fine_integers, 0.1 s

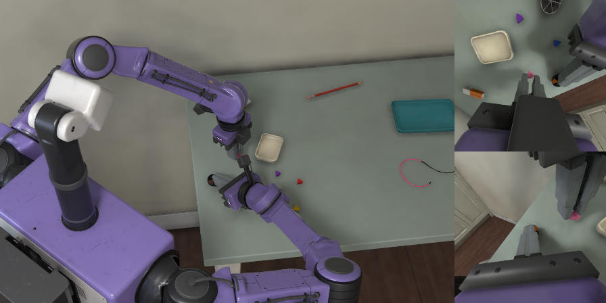R 480 14 24, 16 86 -48, 98 -18 1, 0. L 556 22 57, 8 -4 -100, -100 1 -8, 12. Camera -395 -695 1575, 49 38 -79, 62 -79 0
47955,1369,2434,-17290,-14443,-10348,0,55631,2156,5686,-21793,22146,-1302,1197

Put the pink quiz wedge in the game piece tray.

47943,1400,2231,-17318,-14450,-10292,0,61969,-118,5079,-21538,21882,-2447,951
